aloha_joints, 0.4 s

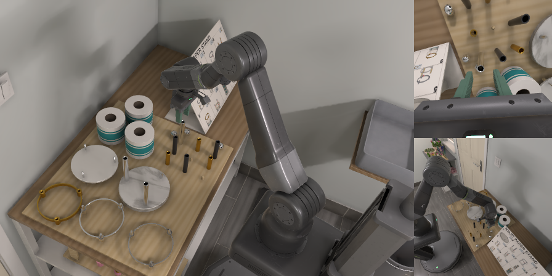R joints 15 51 78 1 51 -16, 580 -206 920, 1 1 -100, 0 100 1, 39. Torso joints 515. Base. Camera 39 702 2066, 27 -58 -76, -83 -54 11
[0.263, 0.883, 1.354, 0.011, 0.897, -0.272, 0.35, 0.515, 0.000, 0.000, 0.000]

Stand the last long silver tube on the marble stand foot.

[0.274, 0.886, 1.352, 0.005, 0.895, -0.280, 0.35, 0.515, 0.000, 0.000, 0.000]
